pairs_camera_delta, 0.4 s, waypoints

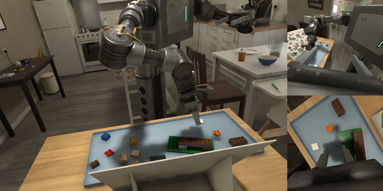R 236 102 787, 39 84 37, -18 46 -87, 42. L 413 -368 906, -91 40 -9, -24 -37 90, 110. Camera 568, -10 -88 -46

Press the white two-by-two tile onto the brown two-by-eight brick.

R: position x=+35 y=-31 z=+80 rotation rx=+0.1 ry=-1.7 rz=-0.7 | L: position x=+0 y=+0 z=+0
